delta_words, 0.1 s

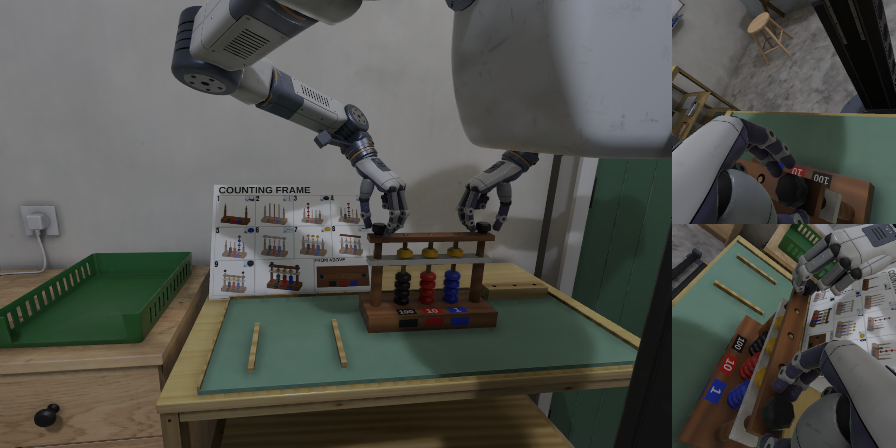R 320 188 751, 1 100 0, -100 1 0, 39, tips 15 20 124, 24 74 126, 6 74 125, -10 40 66, -21 39 59. L 94 186 724, -1 100 -1, -77 0 63, 39, tips 15 -20 124, 24 -74 126, 6 -74 125, -10 -40 66, -21 -40 59. Base. Camera 411, 0 25 97, 100 -2 0

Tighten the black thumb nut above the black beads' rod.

R left 1 up 1 away 1 ccw 22 open 1t500500500i500501500m500500500r500500500l500500500 L right 0 ccw 22 open 1t500500500i500500500m500500500r500500500l500500500 B500500500
